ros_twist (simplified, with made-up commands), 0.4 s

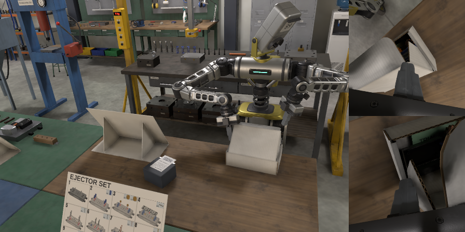R 391 -94 108, 31 24 -92, 2 97 26, 0. L 373 160 228, -3 -21 -98, 78 60 -15, 0. Base. Camera 1690 191 939, -81 -37 -46, -38 92 -8

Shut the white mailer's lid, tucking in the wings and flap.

right_twist: {linear: {x: 0.000, y: 0.000, z: 0.000}, angular: {x: 0.00, y: 0.00, z: 0.00}}
right_gripper: {position: 0.000}
left_twist: {linear: {x: -0.004, y: -0.120, z: 0.002}, angular: {x: 0.19, y: 0.11, z: -0.99}}
left_gripper: {position: 0.058}
cmd_vel: {linear: {x: 0.000, y: 0.000}, angular: {z: 0.000}}
